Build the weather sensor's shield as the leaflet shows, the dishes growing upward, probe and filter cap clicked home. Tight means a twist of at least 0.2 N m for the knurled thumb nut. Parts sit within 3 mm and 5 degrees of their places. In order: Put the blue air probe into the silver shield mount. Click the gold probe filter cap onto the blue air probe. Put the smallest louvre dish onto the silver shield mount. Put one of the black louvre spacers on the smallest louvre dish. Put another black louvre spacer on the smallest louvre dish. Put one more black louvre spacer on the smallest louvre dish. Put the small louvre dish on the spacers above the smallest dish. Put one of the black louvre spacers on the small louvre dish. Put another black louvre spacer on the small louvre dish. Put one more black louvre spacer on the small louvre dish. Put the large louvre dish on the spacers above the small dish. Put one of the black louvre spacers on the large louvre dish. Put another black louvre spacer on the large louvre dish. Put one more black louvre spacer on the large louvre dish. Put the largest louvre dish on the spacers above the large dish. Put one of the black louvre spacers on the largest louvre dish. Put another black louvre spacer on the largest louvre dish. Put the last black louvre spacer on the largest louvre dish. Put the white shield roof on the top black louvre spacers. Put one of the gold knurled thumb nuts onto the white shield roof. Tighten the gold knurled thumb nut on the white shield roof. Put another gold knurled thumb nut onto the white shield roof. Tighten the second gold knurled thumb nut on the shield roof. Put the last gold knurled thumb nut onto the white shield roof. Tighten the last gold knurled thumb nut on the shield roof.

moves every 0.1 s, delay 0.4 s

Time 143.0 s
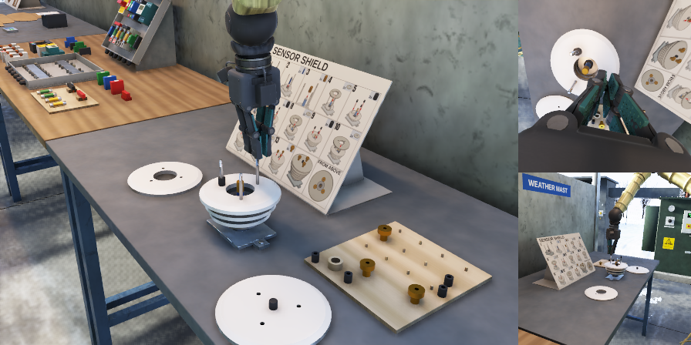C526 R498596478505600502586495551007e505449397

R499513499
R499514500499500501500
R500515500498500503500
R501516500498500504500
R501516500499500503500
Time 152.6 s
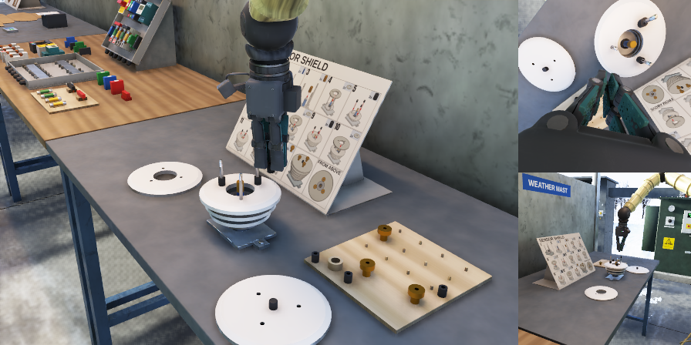C526 R499591459502600504533496594007e514457365

R499510501
R499505501
R499501500
hold
hold
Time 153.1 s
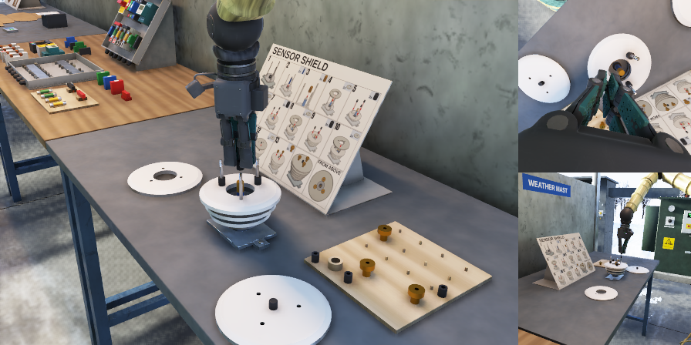C526 R491595462502600504529495595007e513456374

R500500500
hold
hold
R499500500
R500502500
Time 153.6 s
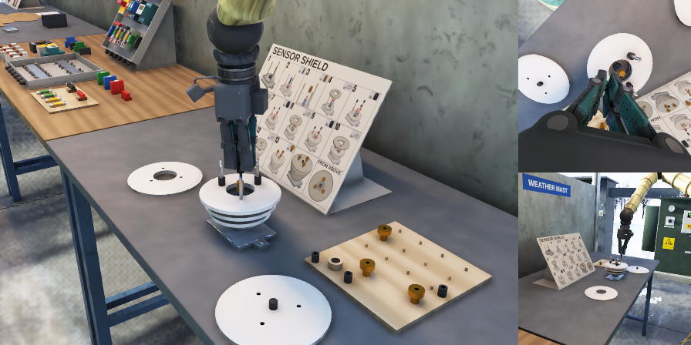C526 R490596462502600504529495595007e513456375

R500505500
R499506500e503506501
R499509500e503506503
R499512499e502506506
R499515500499500501500
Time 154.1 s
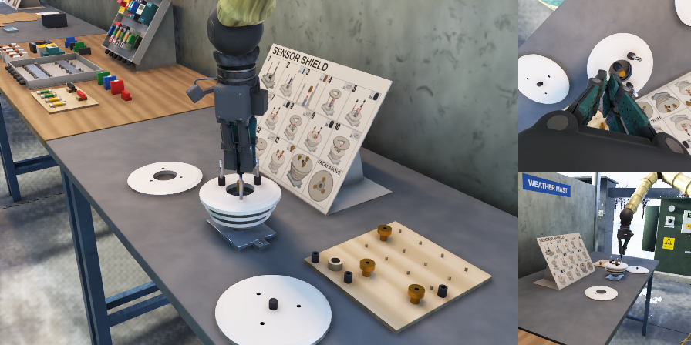C526 R490597462502600504529495595007e513456375

R499516500497500501500
R500517500496500501500
R500516501496500501500
R500512501
R499507500
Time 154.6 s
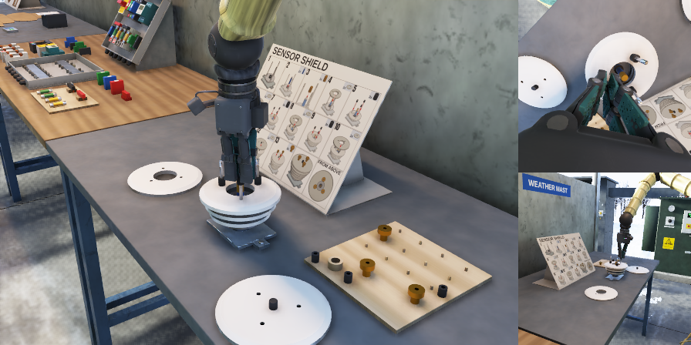C526 R490603462501600503529497595007e514460380

R499504499
hold
R499501500
hold
hold
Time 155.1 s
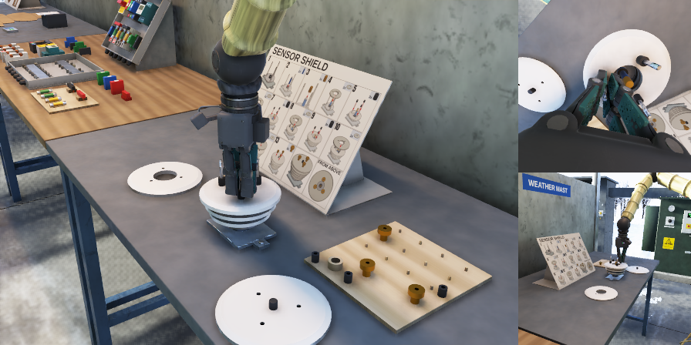C526 R490609463501600500530500596007e514462385

hold
R500500500500500500510
Re502503498
hold
hold
R499499501
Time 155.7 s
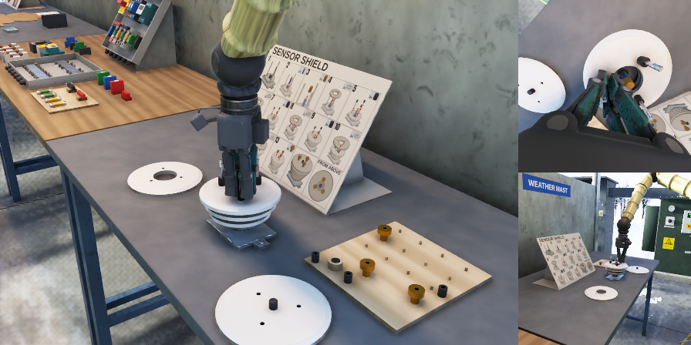C526 R490609463501600500529500596007e515462386

R499494501
R499488500
R499478499
R499471500500500500540e496488484
R496471505499501499540e494486492
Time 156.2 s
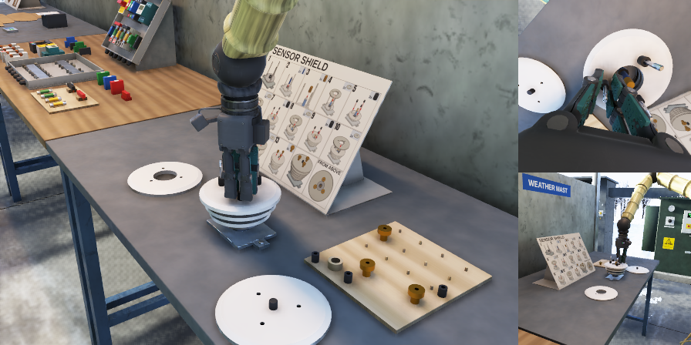C526 R490609463500600500530500596017e515462385

R490478509498502497540e490483510
R481489519497504494528e484480539
R473499527496507491500e479483562
R468507532495508489500e477492573
R465511533495508489500e472497577
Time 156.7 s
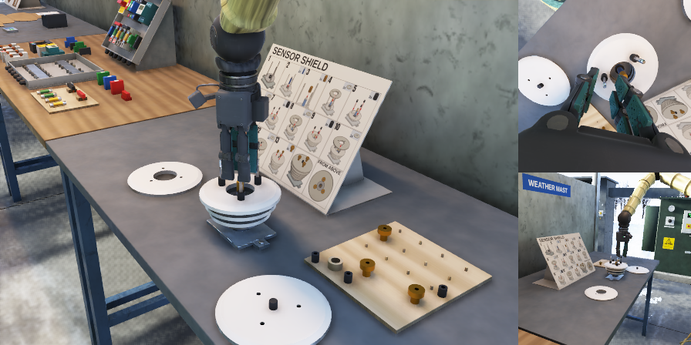C526 R489597464502600499531500595056e512455381

R465513533495508489500e465499580
R464513534495509488500e459502580
R462514535495509487500e454507578
R462514536495509487500e450512574
R462515537495509488500e448517569
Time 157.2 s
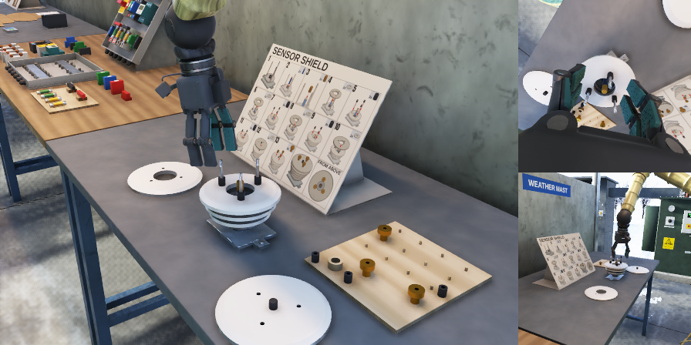C526 R474599479519598490543501590071e497450420

R461515538495509487500e445521565
R461516537495509487500e444526560
R461517537495509487500e446531553
R466518533496508489500e452533544
R474519524497506491500e462531533
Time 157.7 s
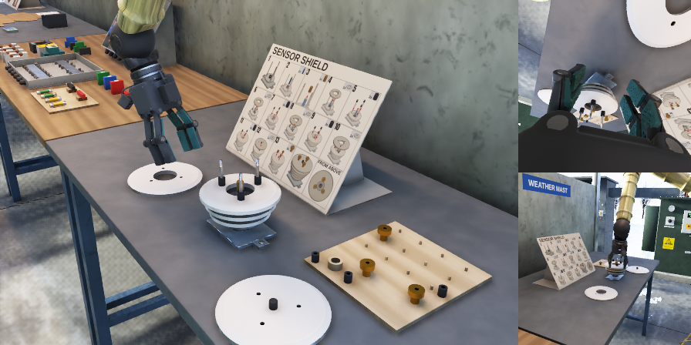C526 R453607498538589476558497582070e469458459

R483518516498504494500
R491516508499502497500
R497512504500501499500
R500507501
R500503500
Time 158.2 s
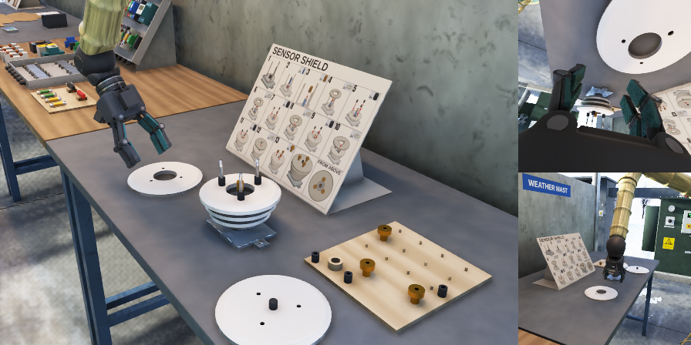C526 R435616515551577462568490573070e446474481

hold
hold
hold
hold
hold
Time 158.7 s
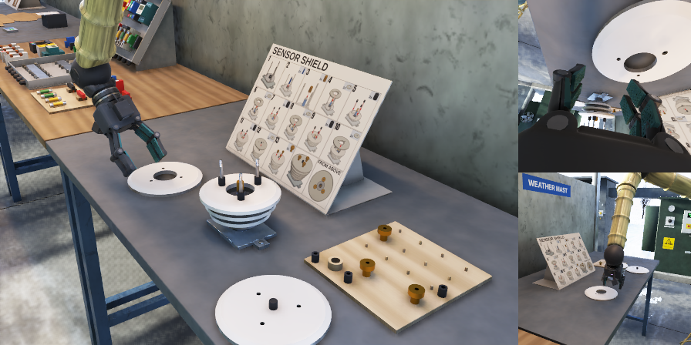C526 R433621516552576461569490572070e444478483

R501500499
R502501499
hold
R500500500
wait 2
R500503500
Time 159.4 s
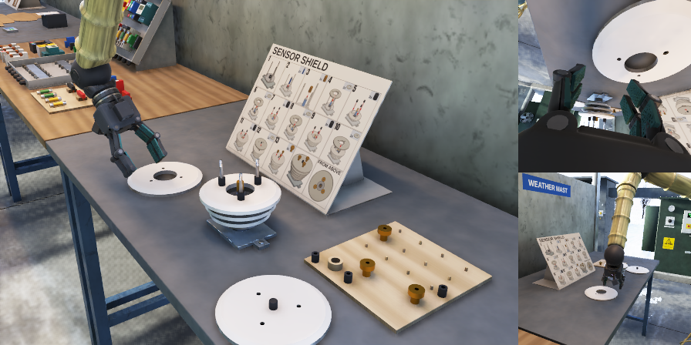C526 R434621516552576461569490572070e444478483

R501508500
R501513500
R500517500e500515504
R500517499e501514503
R500513500e500512503
R500508500
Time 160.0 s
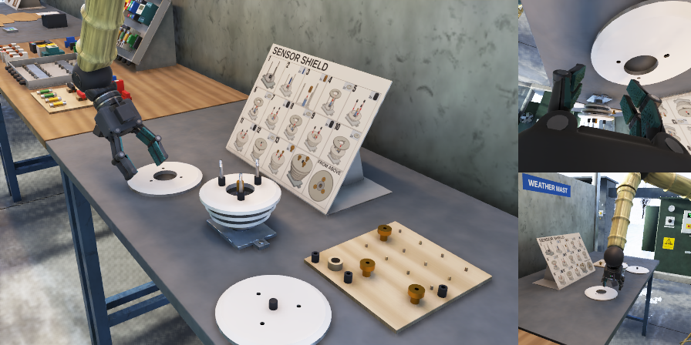C526 R434624516552576461569490572070e444480483

R500504500
R500501500
hold
R500500500500500500476
hold
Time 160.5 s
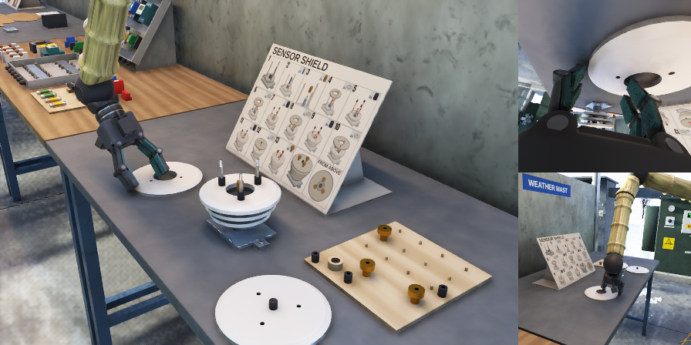C526 R434631516552576461569490572071e444486485

hold
hold
hold
hold
hold
hold
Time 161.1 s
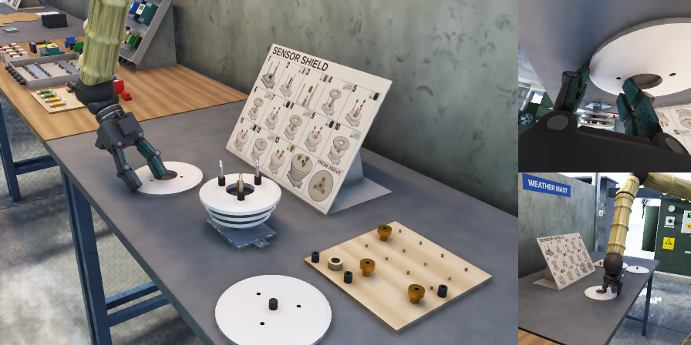C526 R434631516552576461569490572056e444486485

R499495499
R500488499500501500500
R503477499500505500500
R507469497500509500500e512479489
R513464496500516500500e521479484
R517464494500523500500e527482481
R521465493500527500500e530484479
R522468492499528500500e531487478
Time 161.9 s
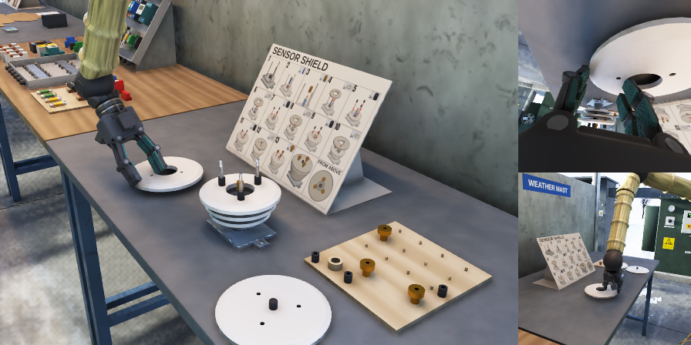C526 R435624516550576459572490569056e446479482

R523469492499529500500e531489477
R523470492500530499500e530489476
R523470492500530499500e529488474
R522470492499529500500e529488472
R521473493499528501500e527490473
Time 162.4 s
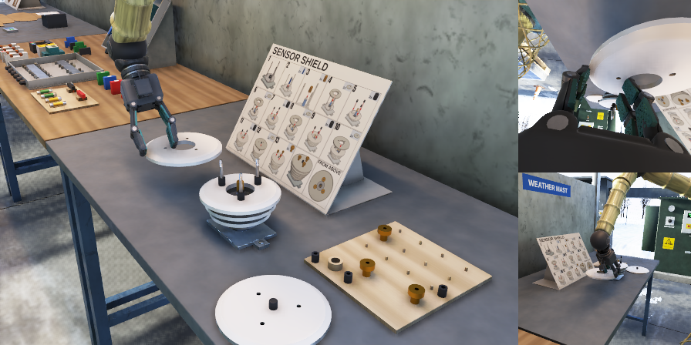C526 R445605512527576441595490530056e462470470

R520477494500526500500e525491474
R516487495500521500500e520496479
R511495497500515500500e514500486
R506500499499509500500
R502501500
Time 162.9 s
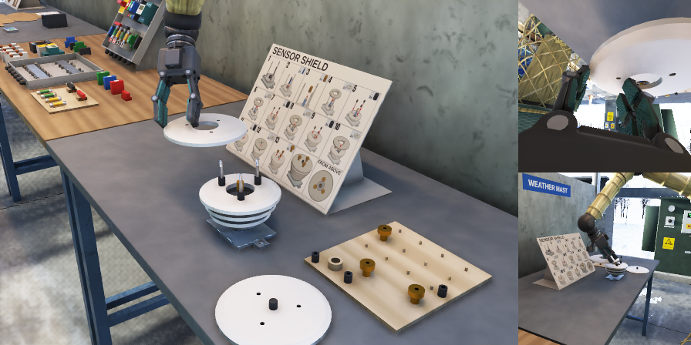C526 R457590508493576436597490477056e477464456

R500501499500501499500
hold
hold
hold
hold
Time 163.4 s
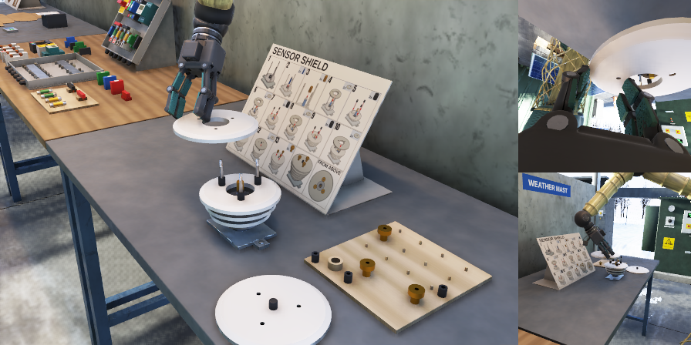C526 R462588507480576438590489458056e482465452

hold
hold
hold
R499500501
hold
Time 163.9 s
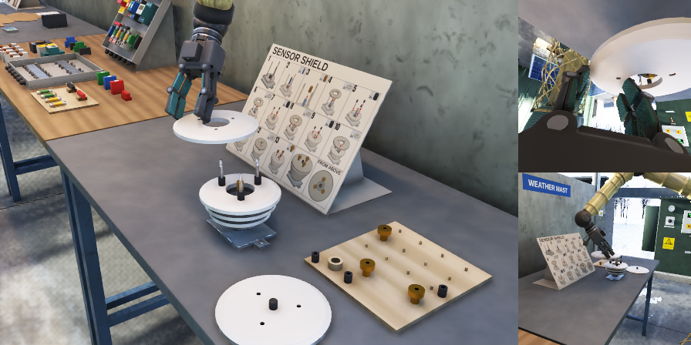C526 R462588507480576438590489457056e482464452

R499499500
hold
hold
R502500495
R504501489
R508502479
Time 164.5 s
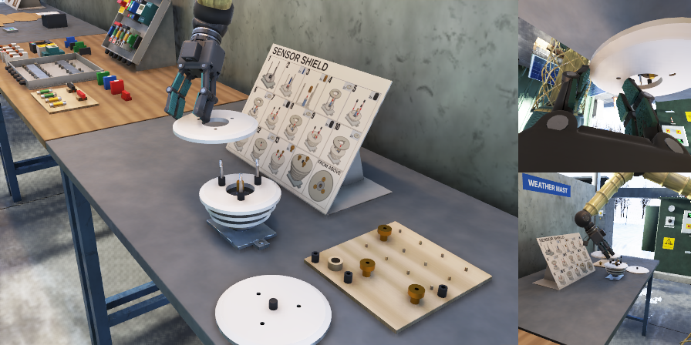C526 R462588507480576438590489458056e481464452

R513503471
R515505465e518494475
R516505462500500500500
R516505463
R515504466500500500500
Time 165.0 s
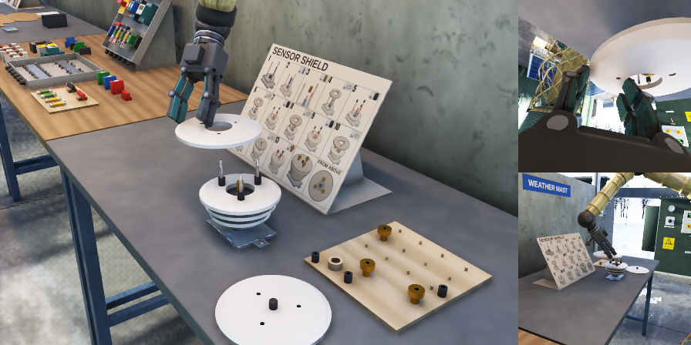C526 R465589499480576439590489457056e485462447

R511505473500500500500
R508506481
R505508489e507504493
R502509495e505507498
R500510498
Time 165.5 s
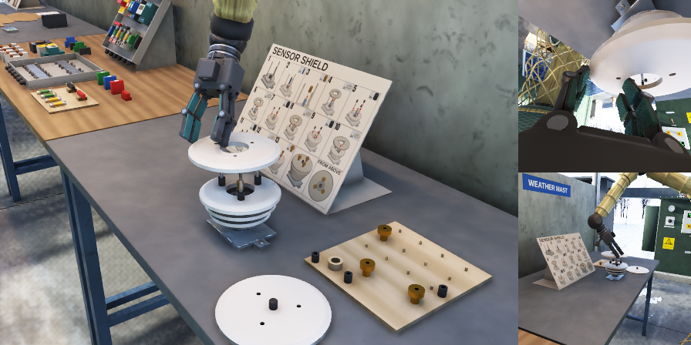C526 R474592480479577439590490457056e493459434

R500509499
R499507500
R499507500
R500507500
R500507500
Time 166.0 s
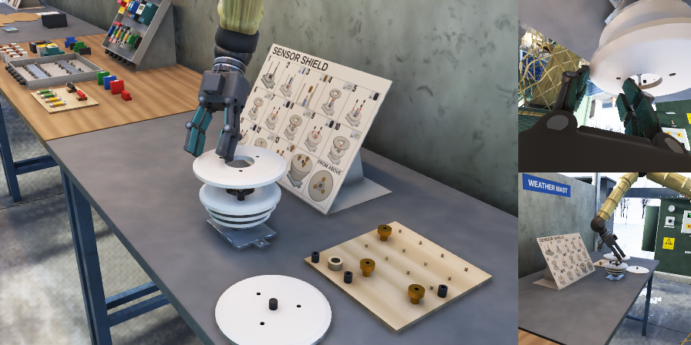C526 R475597477480576439590490457056e495462433

R499505500
R499502500
hold
hold
R499506501499500501500
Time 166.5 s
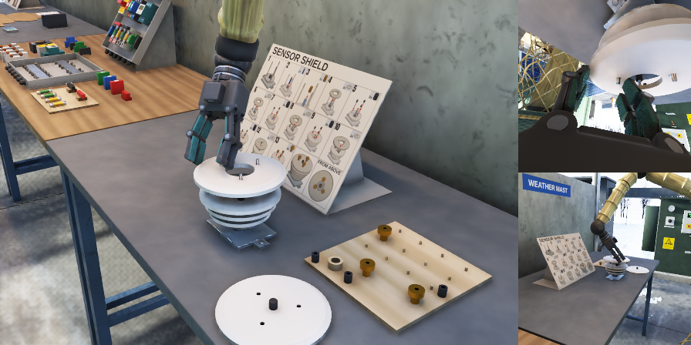C526 R475601477480577439590489457056e495464435

R499512501498500501500
R500512501
R500508500
R499503500
R499501500
hold
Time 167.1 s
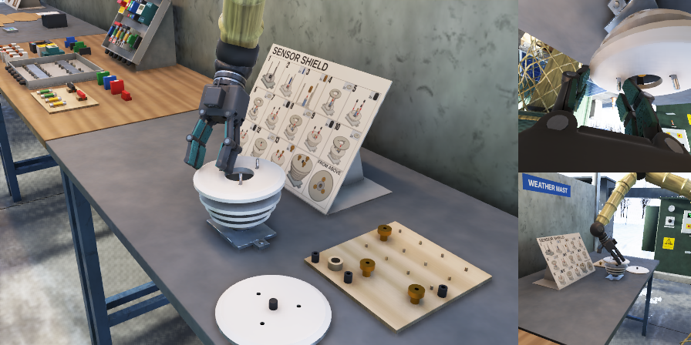C526 R475604477479575438590490458056e495468438

hold
hold
hold
R500500500500500500510
R500500500500500500506
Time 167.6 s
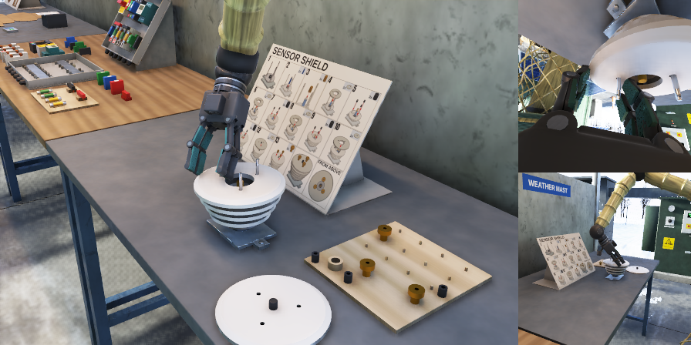C526 R475606477479575437590490458056e495468438

hold
hold
R499499500
R499494500
R499487500e502493493
